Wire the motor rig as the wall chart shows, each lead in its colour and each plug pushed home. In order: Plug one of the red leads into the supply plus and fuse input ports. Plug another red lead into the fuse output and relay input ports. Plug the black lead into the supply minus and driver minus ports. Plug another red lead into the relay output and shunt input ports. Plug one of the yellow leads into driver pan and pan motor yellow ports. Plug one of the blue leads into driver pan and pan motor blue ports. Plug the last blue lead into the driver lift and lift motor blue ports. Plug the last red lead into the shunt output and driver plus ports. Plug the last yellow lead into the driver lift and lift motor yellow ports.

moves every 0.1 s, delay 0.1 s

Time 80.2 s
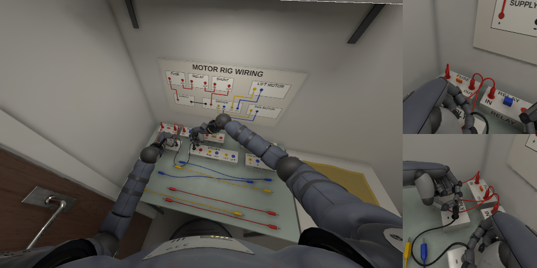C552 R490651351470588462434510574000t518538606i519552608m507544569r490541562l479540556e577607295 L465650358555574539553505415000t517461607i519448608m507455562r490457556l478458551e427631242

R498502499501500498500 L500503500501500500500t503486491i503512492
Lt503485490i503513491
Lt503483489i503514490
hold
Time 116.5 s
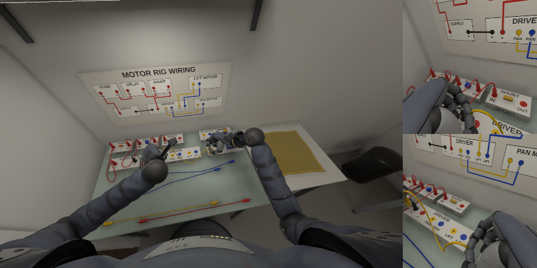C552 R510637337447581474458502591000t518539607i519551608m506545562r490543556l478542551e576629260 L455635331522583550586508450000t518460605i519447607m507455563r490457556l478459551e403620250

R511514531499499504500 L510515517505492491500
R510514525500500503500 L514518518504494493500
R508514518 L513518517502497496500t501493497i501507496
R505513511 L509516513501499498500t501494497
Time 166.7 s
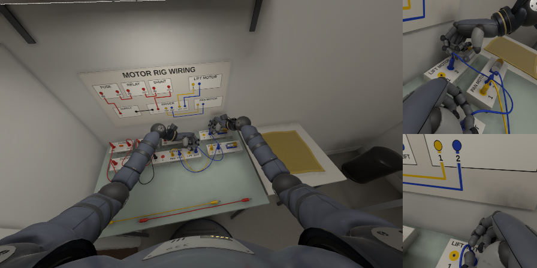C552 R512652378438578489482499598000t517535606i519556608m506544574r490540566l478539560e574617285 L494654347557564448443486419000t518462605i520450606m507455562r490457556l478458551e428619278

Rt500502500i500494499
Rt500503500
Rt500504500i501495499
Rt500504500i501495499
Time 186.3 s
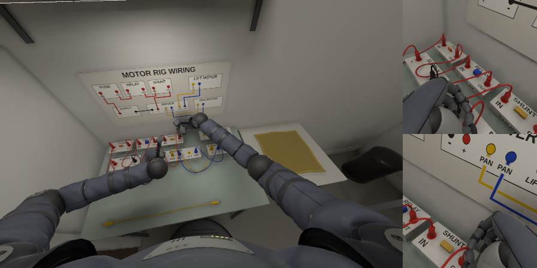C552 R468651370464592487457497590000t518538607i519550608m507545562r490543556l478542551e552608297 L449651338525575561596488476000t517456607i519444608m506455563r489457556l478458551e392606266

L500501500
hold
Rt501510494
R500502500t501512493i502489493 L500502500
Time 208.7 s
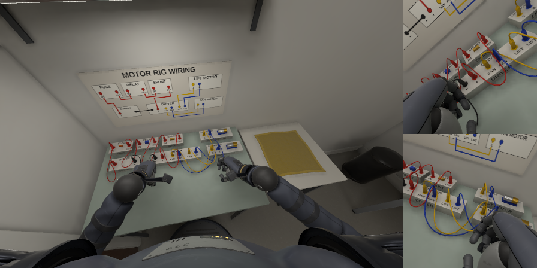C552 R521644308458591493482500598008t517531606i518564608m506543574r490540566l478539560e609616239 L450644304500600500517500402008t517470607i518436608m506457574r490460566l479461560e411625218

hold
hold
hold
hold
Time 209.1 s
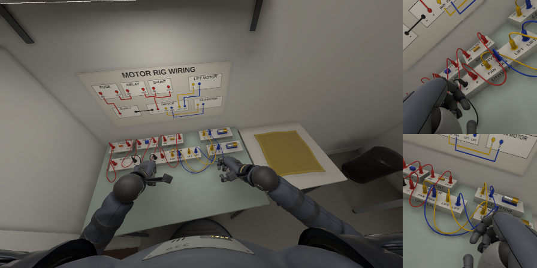C552 R521644308458591492482500598008t517531606i518564608m506543574r490540566l478539560e609616239 L450644304500600500517500402008t517470607i518436608m506457574r490460566l479461560e411625218

hold
hold
hold
hold
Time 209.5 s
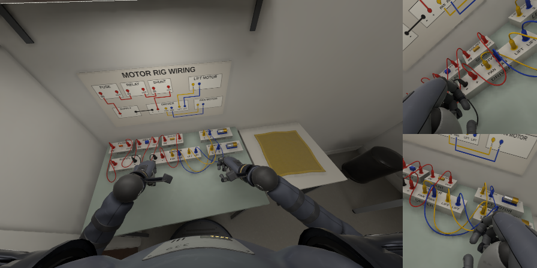C552 R521644308458591492482500598008t517531606i518564608m506543574r490540566l478539560e609616239 L450644304500600500517500402008t517470607i518436608m506457574r490460566l479461560e411625218

done
